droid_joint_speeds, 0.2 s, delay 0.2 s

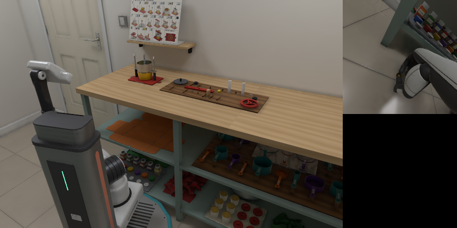R joints -61 84 86 -93 45 151, 419 373 0, 2 -2 -100, 92 -40 2, 5, tips 24 47 155, 26 84 157, 9 62 105, -14 57 94, -30 56 84. Torso joints 69. Base. Camera -795 -582 1495, 84 25 -48, 27 -96 -3

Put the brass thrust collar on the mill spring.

[0.00, 0.00, 0.00, 0.00, 0.00, 0.00, 1.00, 0.001, 0.008, -0.002, 0.004, -0.006, -0.003, 0.000, 0.000, -0.012, 0.000, 0.000, -0.007, 0.000, 0.005, -0.006, 0.000, 0.000, 0.000, 0.00]
